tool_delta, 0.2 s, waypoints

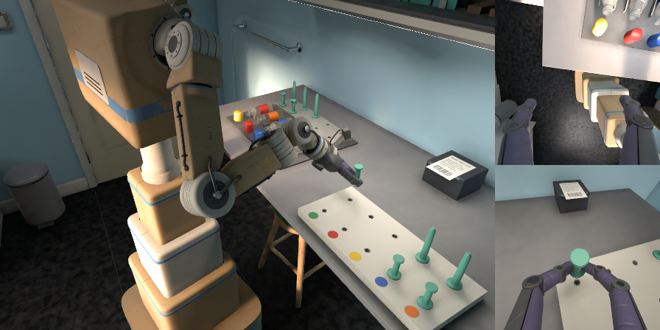R 270 570 744, 73 67 9, 15 -3 -99, 12, tips 0 -13 146, 0 15 147. L -228 470 1252, 0 100 0, 62 0 -78, 126, tips 0 75 146, 0 -74 147. Base. Camera 671, -2 57 82, 100 4 0

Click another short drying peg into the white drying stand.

R485556499490499508488t500512495i500481491 L500500500 B500500500
